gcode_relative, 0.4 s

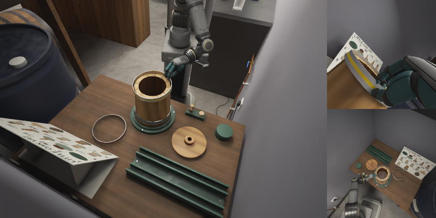R 494 -21 1022, 36 -48 -80, 49 -63 60, 1, tips 13 33 103, 20 47 105, 6 47 105. Base. Camera 1113 24 1557, -62 -7 -78, -13 99 2

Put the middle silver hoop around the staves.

G91 G1 X0.2 Y0.2 Z-1.0 A0.0 B0.0 C0.0 S5.7
M100 (thumb) -1.5 -11.1 3.3
M100 (index) 1.3 7.2 2.2
M100 (middle) 0.6 7.1 2.7
